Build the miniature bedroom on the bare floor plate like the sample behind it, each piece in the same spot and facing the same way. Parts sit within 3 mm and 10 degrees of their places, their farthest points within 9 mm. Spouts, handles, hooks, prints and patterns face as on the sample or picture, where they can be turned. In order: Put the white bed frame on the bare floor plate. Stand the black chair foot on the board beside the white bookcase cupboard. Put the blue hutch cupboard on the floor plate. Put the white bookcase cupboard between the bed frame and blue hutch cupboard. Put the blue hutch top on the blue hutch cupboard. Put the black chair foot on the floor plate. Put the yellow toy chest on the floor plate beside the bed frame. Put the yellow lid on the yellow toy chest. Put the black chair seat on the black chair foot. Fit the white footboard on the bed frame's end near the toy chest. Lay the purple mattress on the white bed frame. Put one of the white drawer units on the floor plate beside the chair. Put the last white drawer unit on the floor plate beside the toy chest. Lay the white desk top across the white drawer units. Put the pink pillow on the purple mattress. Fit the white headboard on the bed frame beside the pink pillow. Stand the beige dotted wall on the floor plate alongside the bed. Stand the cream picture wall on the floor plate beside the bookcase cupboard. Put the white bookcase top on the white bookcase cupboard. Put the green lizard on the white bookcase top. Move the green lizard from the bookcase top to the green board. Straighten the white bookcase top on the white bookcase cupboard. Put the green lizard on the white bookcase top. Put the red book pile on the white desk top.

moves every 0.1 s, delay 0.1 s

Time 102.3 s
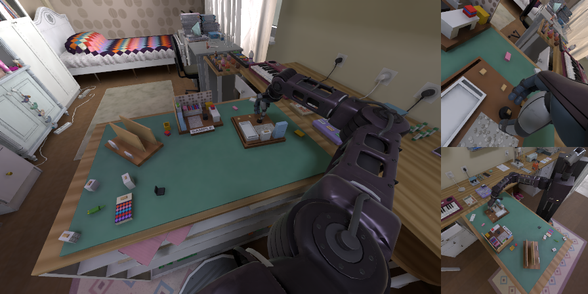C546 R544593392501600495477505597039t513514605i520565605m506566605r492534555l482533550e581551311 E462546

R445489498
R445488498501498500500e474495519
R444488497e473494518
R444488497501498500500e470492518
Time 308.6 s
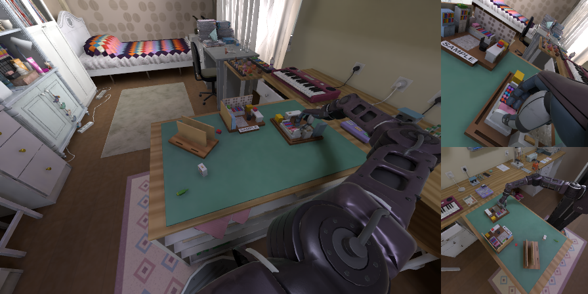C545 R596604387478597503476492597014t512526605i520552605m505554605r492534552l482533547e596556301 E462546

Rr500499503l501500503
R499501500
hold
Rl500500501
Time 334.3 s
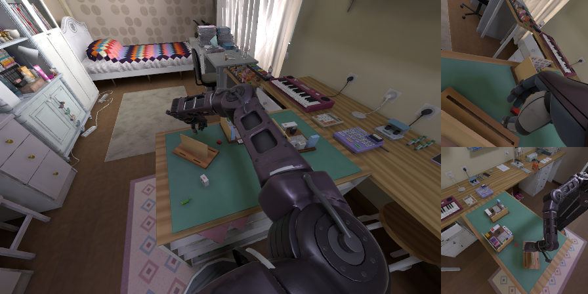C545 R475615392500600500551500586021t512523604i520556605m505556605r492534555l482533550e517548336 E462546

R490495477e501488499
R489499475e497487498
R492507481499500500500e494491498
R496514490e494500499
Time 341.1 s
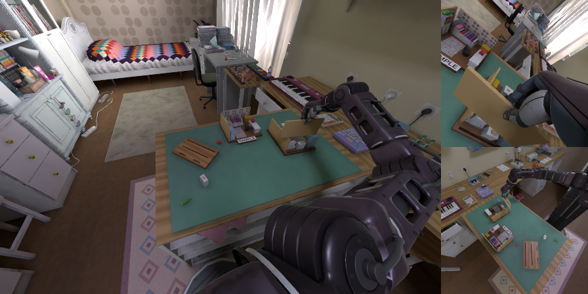C545 R601594381503600506485495599001t513532605i520546605m504545605r491536547l482535543e600567291 E462546

R528540500501495499500
R516543500500496499500
R507538500500497499500t501513495m500494497
R501529500
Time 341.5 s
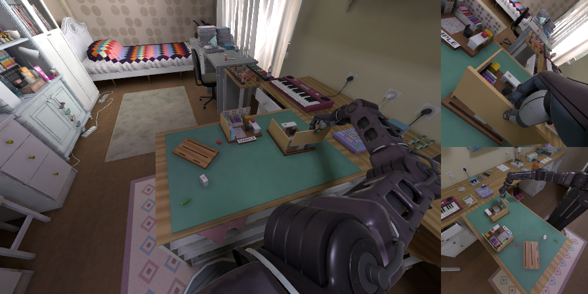C545 R611609381503600506478495597001t513532605i520546605m504545605r491536547l482535543e599569292 E462546

R499516499
R499506499
hold
hold
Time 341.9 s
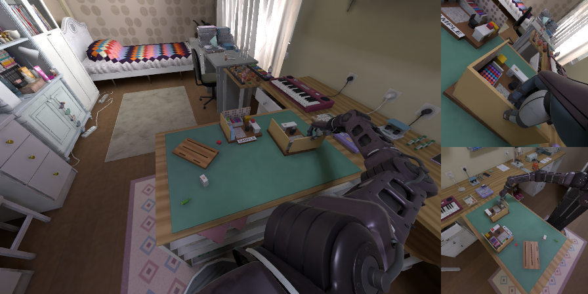C545 R612617381504600507477494597001t513532605i520546605m505545605r491536547l482535543e598571293 E462546

hold
hold
R497500500
hold
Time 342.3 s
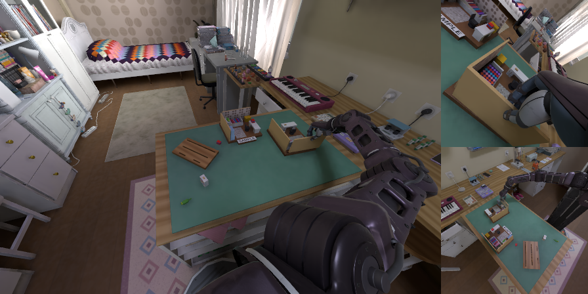C545 R612617381504600507477495597001t513532605i520546605m505545605r491536547l482535543e598571293 E462546

Rt500513495
hold
hold
R497504506498496500500
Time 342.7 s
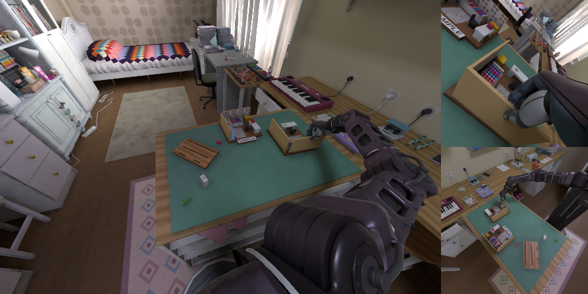C545 R612617381504600506477495597001t513532605i520546605m505545605r491536547l482535543e598571293 E462546

R497506512497494500500
R498502510498496499500
hold
R499500499
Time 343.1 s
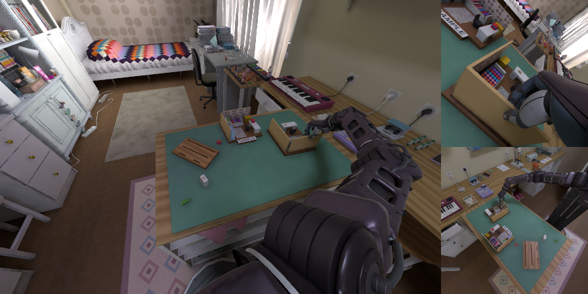C545 R611618385504600503471498596001t513532605i520546605m505545605r491536547l482535543e595568299 E462546

hold
hold
R499501499501501500500
R499501498
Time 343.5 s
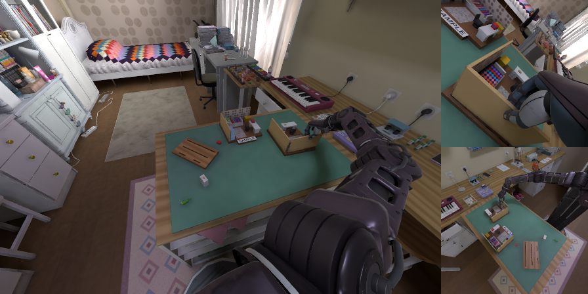C545 R611618385504600504471498596001t513532605i520546605m505545605r491536547l482535543e595568300 E462546

R499502498
R498503499
R498503499
R498503499
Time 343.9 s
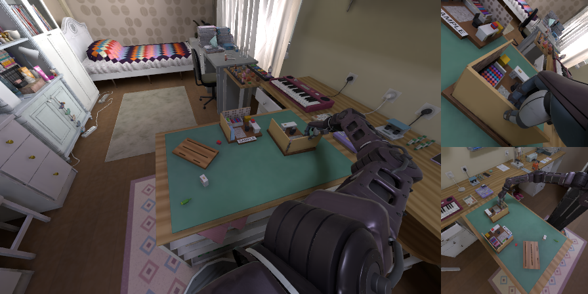C545 R611619384504600504472497596001t513532605i520546605m505545605r491536547l482535543e595569299 E462546

R498502499
R497502499
R498503499500500502500
R500504499499500503500
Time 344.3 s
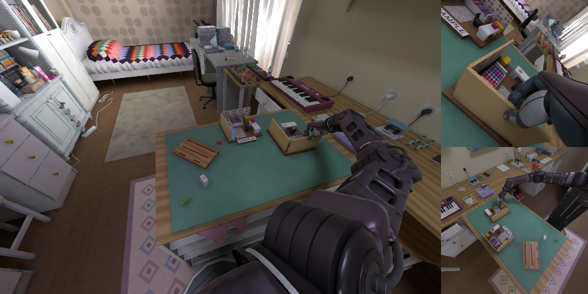C545 R611620385504600505472497596001t513532604i520546605m505545605r491536547l482535543e595569299 E462546

R502504500499500503500
R502504500
R501504500500500502500
R501503500
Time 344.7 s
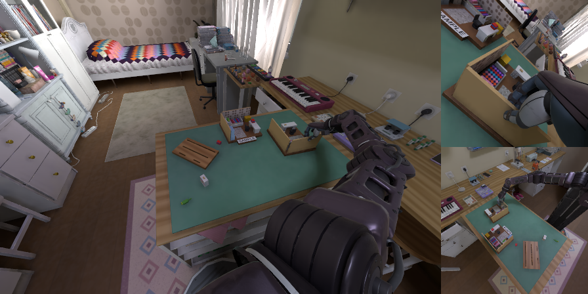C545 R612621385500600504472496596001t513532604i520546605m505545605r491536547l482535543e594570301 E462546

hold
Rt499512495i498494497
hold
hold
R497500498500501497500
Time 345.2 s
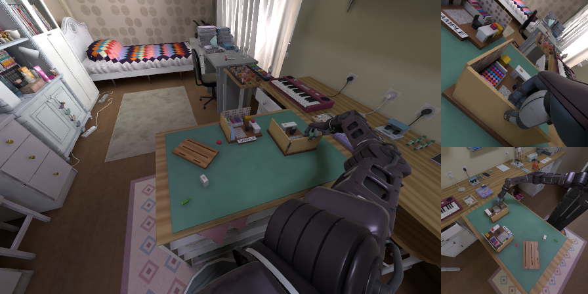C545 R612621385499600504472496596001t512531604i520546605m505545605r491536547l482535543e593570303 E462546

R495498497502501495500
R494497497502500496500
R495498498501500499500
R497500500500500502500
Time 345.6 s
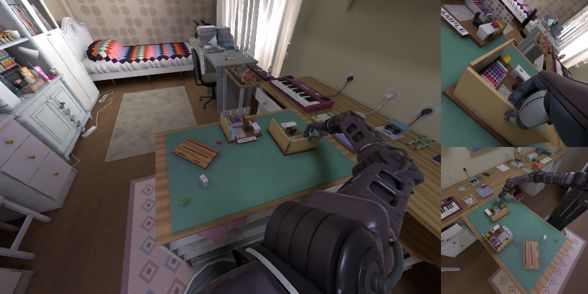C545 R611621384504600505472496596001t512531604i519545605m505545605r491536547l482535543e595570298 E462546

R500502500499500503500
R502503500499500503500
R502503500499500503500
R502504500499500503500
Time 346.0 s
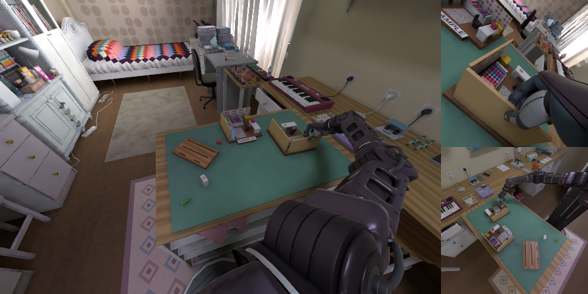C545 R611621385500600505473495596001t512531604i519545605m505545605r491536547l482535543e594570300 E462546

R502504499
R500503499500500501500
hold
hold
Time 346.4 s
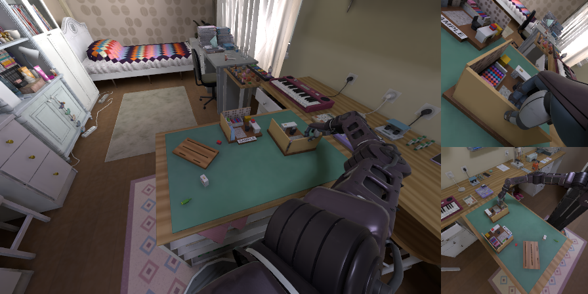C545 R612621385497600504473495596001t512531604i519545605m505545605r491536547l482535543e593570303 E462546

R500503499t501516494i499493497m500492496r500500501
Rt503528486i497487494m499486492l500500501
R499504499t505536479i496482491m499482489
hold
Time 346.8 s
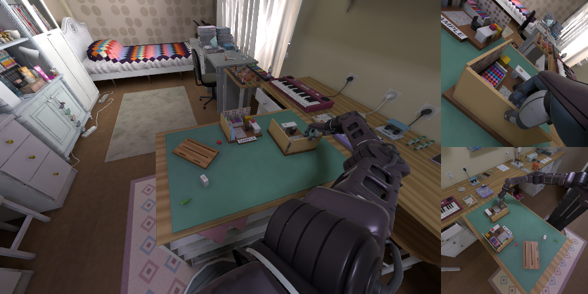C545 R612622385497600504473495596000t512532604i518545604m506544605r491536547l481535543e593570303 E462546

R500506498499500500500i498482490m498482488l501500499
R500509498t505535478r500500499
R500511498499500501500
R500512498
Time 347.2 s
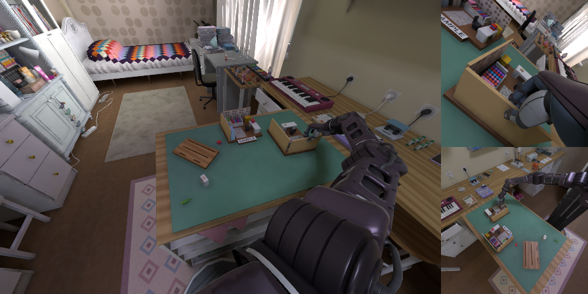C545 R612622385496600504473495596000t513533604i519545604m505544604r491536547l482535543e593570304 E462546

R501513498
R501514497
R501516498t506536477i496482491m498482489
R501517498
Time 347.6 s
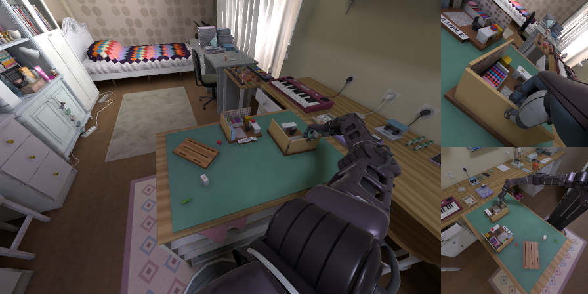C545 R612623386495600505473494596000t513533604i520545604m505544604r491536547l482535543e591572306 E462546

hold
R499514499
hold
hold
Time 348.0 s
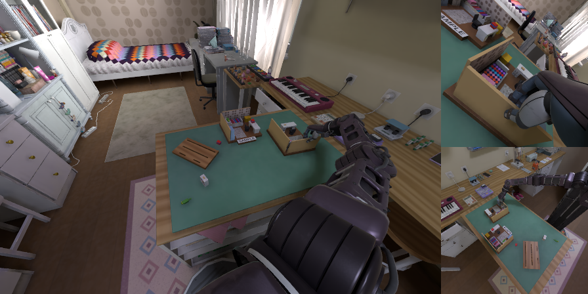C545 R612624386496600505473494596000t513533604i520545605m506544604r491536547l482535543e590573306 E462546

R498508497t504528485i497486494m498486493
R498503497t501510496i499495498m499495498
R498502498t500499500i499501500m500501500
Rt499498500i497504500m500504500
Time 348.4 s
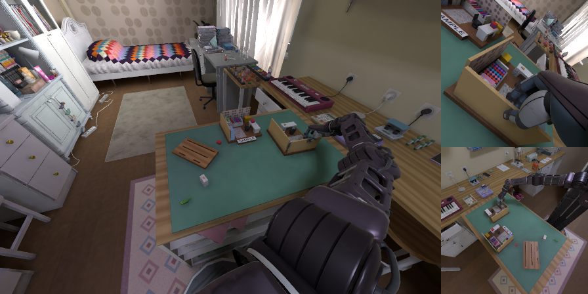C545 R612624385495600504473495596001t513531604i522545605m506544604r491536547l482535543e591573304 E462546

R497501498t500496500i499505500m500505500
R498498499t500496500i500507500m500507500r500500503l500499503
R499492499t500496500i499505500r500499503
R498487499t500498500r500498506l501498505
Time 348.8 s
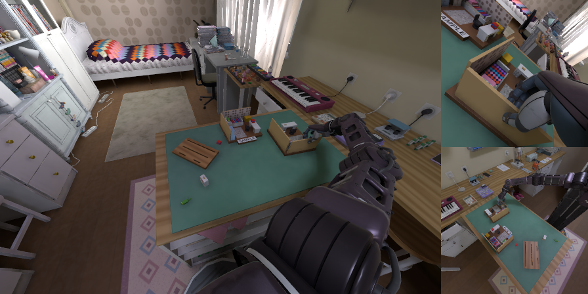C545 R612623384495600503473496596011t513527604i521551605m506551604r491535548l482535544e591572303 E462546

R498485499i500500501m500501501r500500503l500499502
R498487499r500500503
R498493499r500500502l500500501
hold
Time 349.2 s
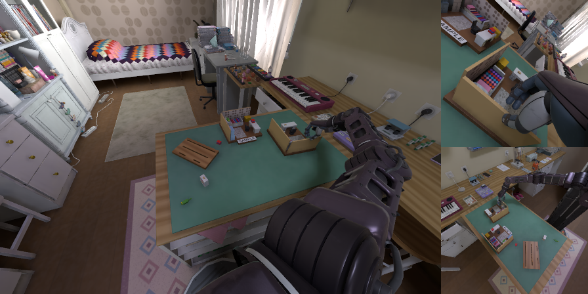C545 R612617384495600503473496596014t513526604i520552606m506553605r491535553l482533547e593570302 E462546

Rr500500502
Rl500500501
Rr500500501l500500501
R499500499l500500501
R499495499l501500501
R499486499
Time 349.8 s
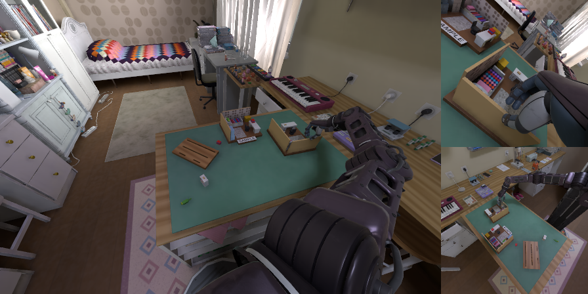C545 R612617384495600503473496596014t513526604i520552606m506553605r491534555l482533549e593570301 E462546

R498485499
R498491499l500500501
hold
hold
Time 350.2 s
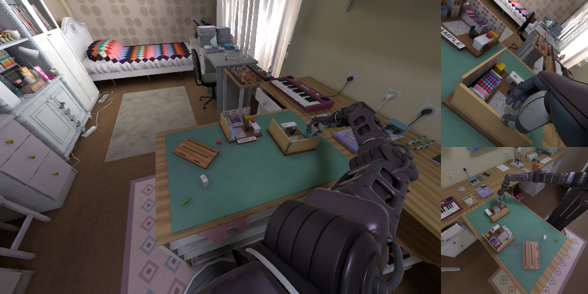C545 R612612384496600503473496596014t513526604i520552606m506553605r491534555l482533550e594568301 E462546

hold
B499503504
B495509517
B489518534
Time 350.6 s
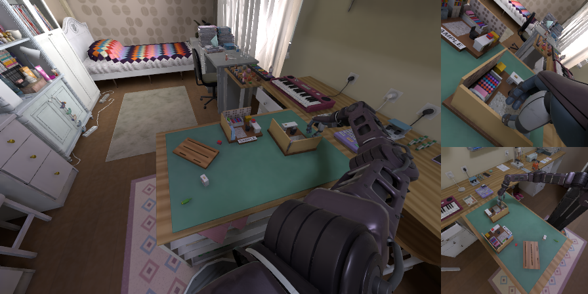C545 R612613384495600503473496596014t513526604i520552606m506553605r491534555l482533550e594568300 E462546

B484527550
B481533560
B479535565
B479535566
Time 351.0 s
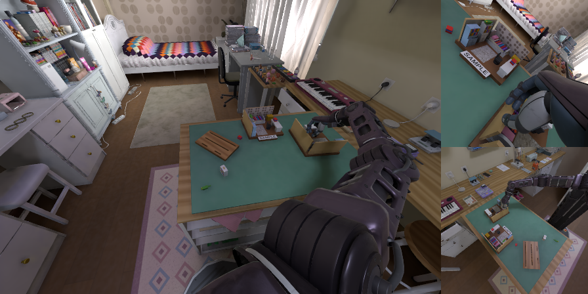C545 R612612384496600503473496596014t513526604i520552606m506553605r491534555l482533550e597568300 E462546

B482531558
B486524546
B490517532
B496507515
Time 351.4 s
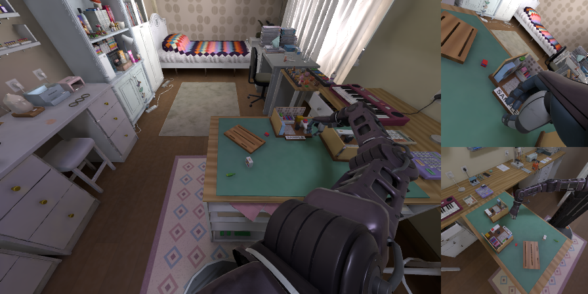C545 R612612384496600503473496596014t513526604i520552606m506553605r491534555l482533550e595568302 E462546

hold
hold
hold
hold
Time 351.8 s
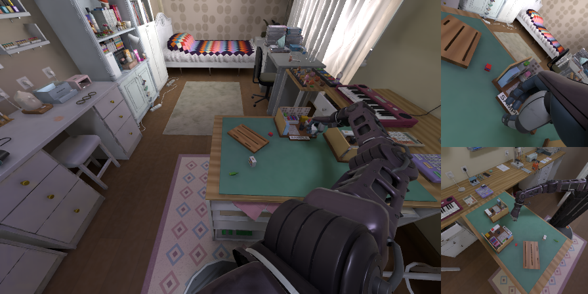C545 R612613384495600503473496596014t513526604i520552606m506553605r491534555l482533550e594568301 E462546

hold
hold
hold
hold
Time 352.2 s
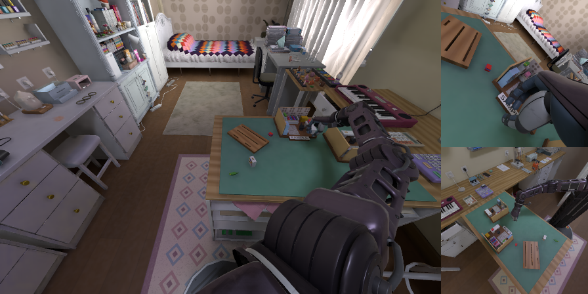C545 R612612384496600503473496596014t513526604i520552606m506553605r491534555l482533550e594568301 E462546

hold
R486502496500500499500t500495501i499505500m500505500
R472504492500500498500t500483501i499517500m500517500
R462506487500500496500t500481500i500519500m500519500
R455506486500500496500
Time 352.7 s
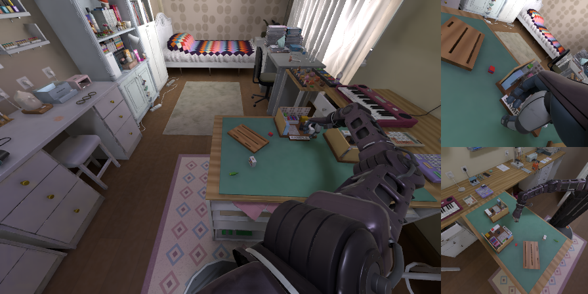C545 R606613383497600503473496596025t513521605i520558606m506558606r491534555l482533550e596570296 E462546

R450507485501500496500e507508481
R448508485501500496500e504507487
R448508485500500496500e502503492
R448507486500500496500e501500497
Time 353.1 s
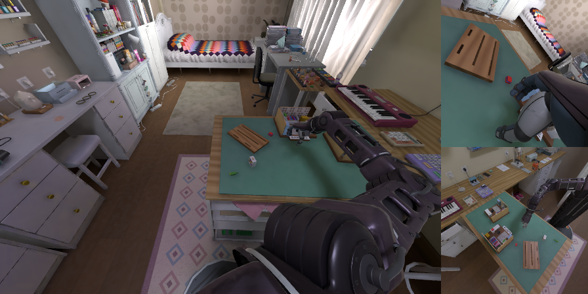C545 R587616377504600504473497596053t513507604i520572606m506572605r491534555l482533550e600574287 E462546

R448508485500500496500e499499503
R448508485500500496500e497498509
R448507486500500496500e497490515
R450508486500500496500e496477523
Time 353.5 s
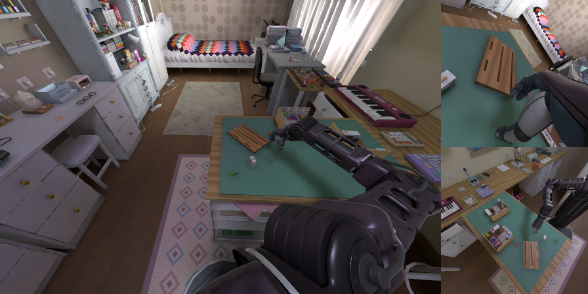C545 R565619371511599505473499596053t513506604i520572606m506572605r491534555l482533550e599574288 E462546

R453512486500500497500e492469530
R460516489500501497500e488468533
R473521492e486478528
R485522496e489487519
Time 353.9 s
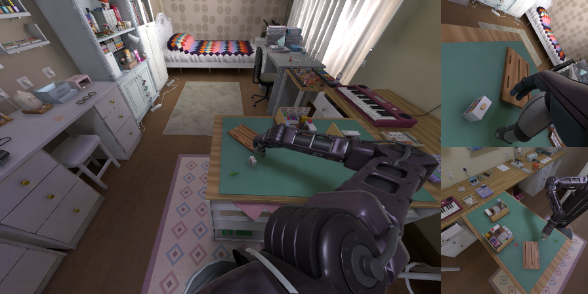C545 R546623366516599505473500596053t513506604i520572606m506572605r491534555l482533550e596562300 E462546

R495514498500500500500e495494508
R499506499
hold
hold
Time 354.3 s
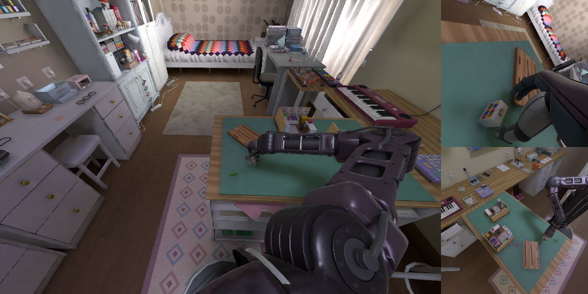C545 R542629364517598505473500596053t513506604i520572606m506572605r491534555l482533550e593559306 E462546

hold
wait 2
R500501500
hold
R499501500
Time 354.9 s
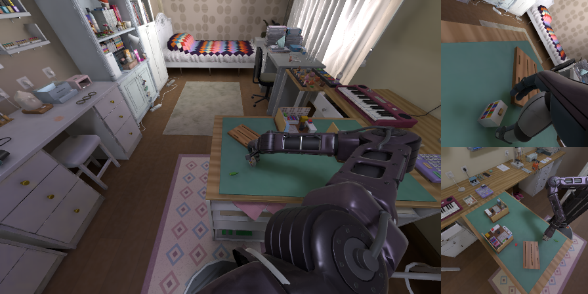C545 R543629365517598505473500596053t513506604i520572606m506572605r491534555l482533550e593559305 E462546

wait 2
R498510499500499500500
R498518499
R498520499
R498517500
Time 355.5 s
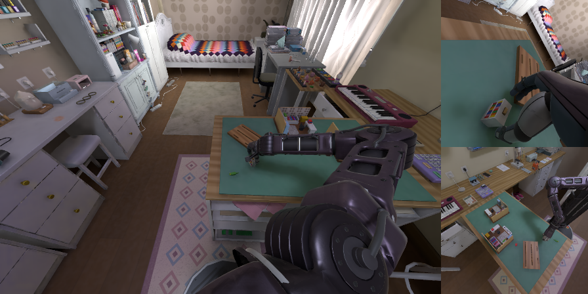C545 R542633365517598505472500596053t513506604i520572606m506572605r491534555l482533550e591558308 E462546

R498511499
hold
hold
hold
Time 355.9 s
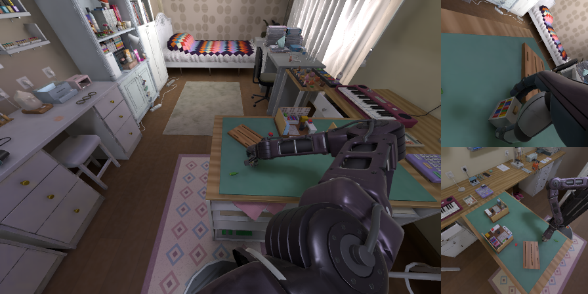C545 R542637364517598505472500596053t513506604i520572606m506572605r491534555l482533550e589557310 E462546

Rt500506500i500496500m500495500
hold
Rt500506500m500495500
Rt500505500i500495500m500495500
Rt500504500i500495500m500494500
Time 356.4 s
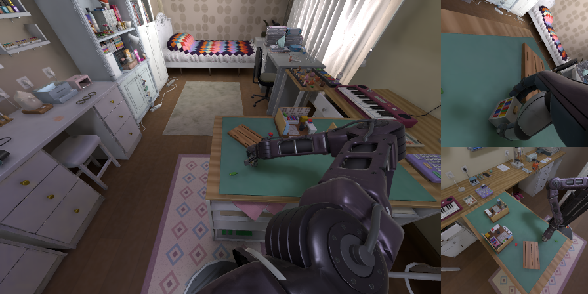C545 R542637364517598505472500596044t513511604i520568606m506568606r491534555l482533550e589557310 E462546

Rt500504500i500494500m500494500
Rt500504500i500494500m500494500
Rt500499500i500493499m500499499
Rt500501500i500498499m500498499
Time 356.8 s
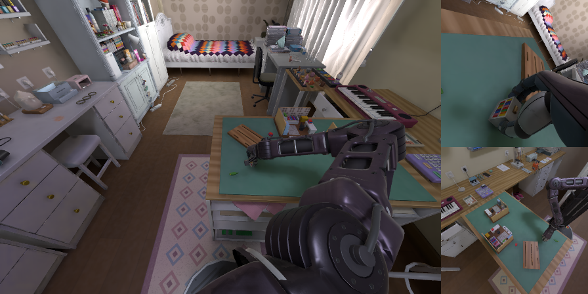C545 R542637364517598505472500596035t513514605i520562606m506562606r491534555l482533550e589557310 E462546

Rt500508499i499497499m499497499r500500499l500500499
Rt501515498i499496499m499494499r500500497l501500498
Rt501516497i499494499
R499497500i499493499m500493498l501500498
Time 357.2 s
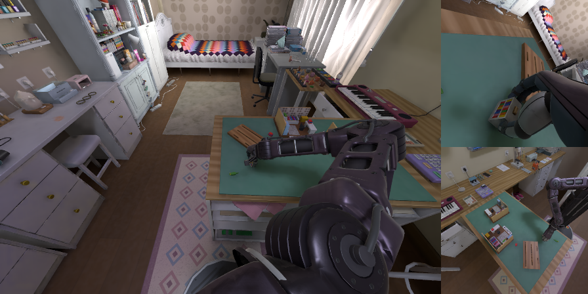C545 R542637364517598505472500596034t513515604i520561605m505561605r491534554l482533549e589557310 E462546

R499489500m500492498r500500498l501500498
R499484499i499492499r500500498
R499483499r500500498l500500498e510501489
R499487500e506498494
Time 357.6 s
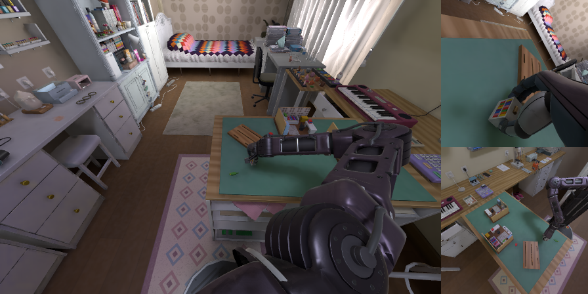C545 R542633364517598505472500596033t513516604i520561606m505561605r492534551l483533547e591558308 E462546

Rr500500498l500500498
hold
R499501499
Rr500501498l500501499
